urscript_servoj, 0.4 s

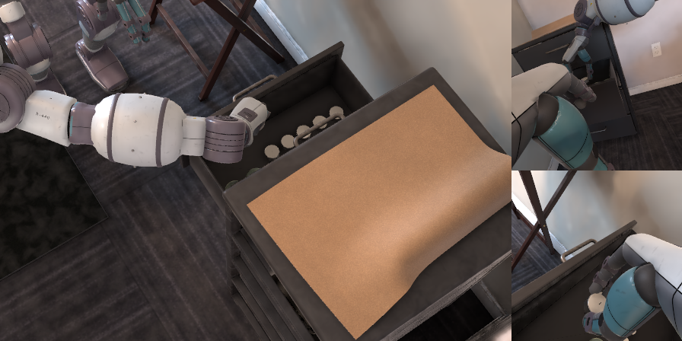R joints 80 6 -63 67 -101 74 115, 675 193 587, -5 -1 -100, -36 93 1, 29, tips 22 32 153, 30 80 154, 5 81 155. L joints -31 -16 -10 143 -3 -24 0, 308 89 644, 36 -16 -92, -92 -23 -31, 119, tips 22 14 152, 30 -130 154, 6 -130 154. Torso joints 349. Camera 1289 -234 2190, -30 23 -93, 55 83 3
servoj([1.4019, 0.1069, -1.1042, 1.1706, -1.7714, 1.2904, 2.0110]) # right
rq_move(193) # right
set_thumb([0.022, 0.032, 0.153]) # right
set_index([0.030, 0.080, 0.154]) # right
set_middle([0.005, 0.081, 0.155]) # right
servoj([-0.5367, -0.2776, -0.1709, 2.5031, -0.0446, -0.4195, 0.0028]) # left
rq_move(0) # left
set_thumb([0.022, 0.014, 0.152]) # left
set_index([0.030, -0.130, 0.154]) # left
set_middle([0.006, -0.130, 0.154]) # left
set_torso([0.349])

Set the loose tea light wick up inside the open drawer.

servoj([1.3691, 0.0809, -1.1179, 1.0773, -1.7794, 1.2368, 1.9286]) # right
rq_move(224) # right
set_thumb([0.022, 0.044, 0.150]) # right
set_index([0.029, 0.073, 0.153]) # right
set_middle([0.006, 0.076, 0.153]) # right
